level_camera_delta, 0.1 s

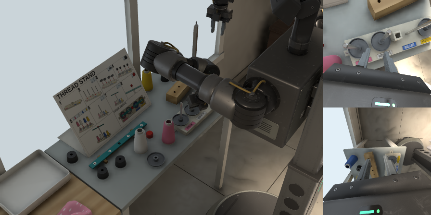R 266 1055 1686, 0 100 0, 87 0 -49, 38. L 145 1217 1324, -17 88 44, 94 0 35, 38. Camera 1309, 0 68 74, 100 0 0

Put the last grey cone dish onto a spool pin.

R500500499500500500500 L505501451500529500500
